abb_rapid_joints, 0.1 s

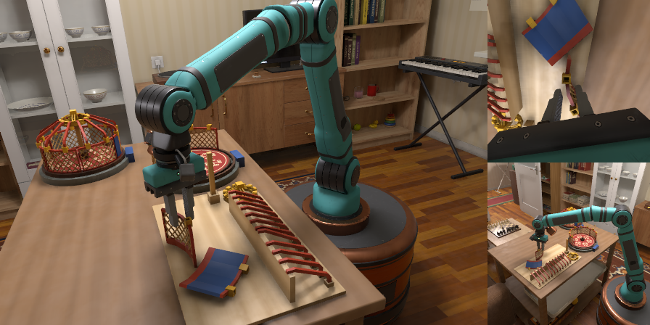R joints 10 18 88 1 74 102, 825 -118 95, 0 0 -100, 93 -37 0, 26. Base. Camera 1317 313 489, -80 -45 -40, -47 88 -6
MoveAbsJ [9.5,17.6,88.2,0.6,73.6,102.2], vmax, fine, tool0;
g_MoveTo 25.7;
Set_base [0.0,0.0,0.0];

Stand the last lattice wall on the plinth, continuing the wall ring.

MoveAbsJ [9.5,17.7,88.8,0.6,72.8,102.2], vmax, fine, tool0;
Set_base [0.1,-0.1,0.0];
